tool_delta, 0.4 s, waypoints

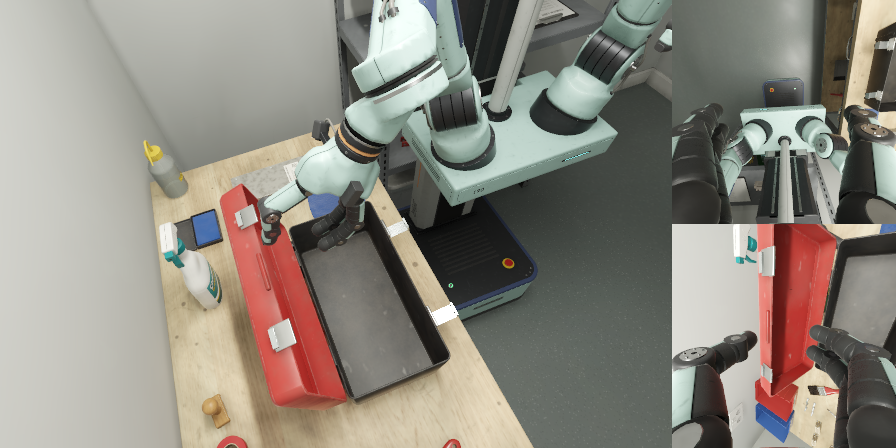R -93 506 328, -51 85 -15, 79 53 31, 67, tips 0 -47 177, 15 43 178, -15 43 178. L 534 355 566, 0 100 0, -94 0 -34, 152, tips 0 92 177, 15 -91 178, -15 -91 178. Camera 897, -6 83 56, 100 8 0

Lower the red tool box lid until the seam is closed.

R493466565506499500496t500504500i500499500m500499500 L500500500
